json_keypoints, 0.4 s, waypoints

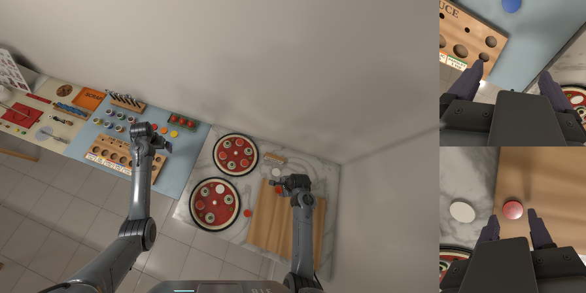R 331 -326 896, 0 1 -100, -100 -6 0, 49. L 510 302 1007, 0 0 -100, 0 -100 0, 94. Base. Head 0 68. Camera 217 0 1783, 37 0 -93, 0 -100 0
{"right": {"points": [330.7, -326.7, 1016.0, 365.0, -323.6, 896.0, 296.1, -328.0, 896.0]}, "left": {"points": [509.7, 302.5, 1126.7, 509.8, 245.5, 1006.8, 509.8, 359.5, 1006.7]}, "base": [0.0, 0.0, 0.000], "head": [0.000, 1.188]}

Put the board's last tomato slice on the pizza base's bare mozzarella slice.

{"right": {"points": [330.1, -327.8, 993.0, 364.6, -326.1, 873.0, 295.6, -329.7, 873.0]}, "left": {"points": [509.7, 302.8, 1126.8, 509.7, 245.8, 1006.8, 509.7, 359.8, 1006.8]}}
